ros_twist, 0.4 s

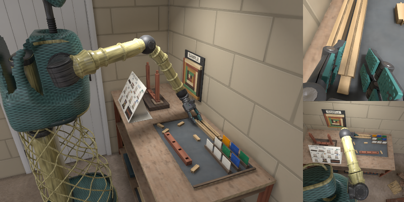R 891 -198 849, 19 -71 -67, -95 4 -31, 39. Base. Camera 125 -1334 1670, 31 84 -44, 94 -35 -2

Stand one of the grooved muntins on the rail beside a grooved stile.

twist: {linear: {x: 0.002, y: 0.000, z: -0.008}, angular: {x: 0.02, y: 0.52, z: 0.00}}
gripper: {position: 0.038}
cmd_vel: {linear: {x: 0.000, y: 0.000}, angular: {z: 0.000}}
